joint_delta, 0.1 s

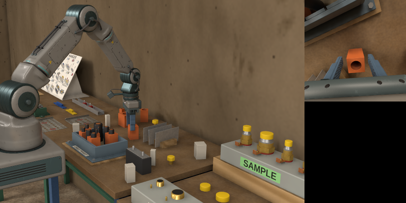R joints -16 44 -1 98 1 39 32, 579 146 61, 0 0 -100, 29 96 0, 58. Torso joints 574. Base. Camera -293 -1347 629, 53 81 -26, 84 -55 1

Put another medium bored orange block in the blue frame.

R500500500499500502500460 B500500500
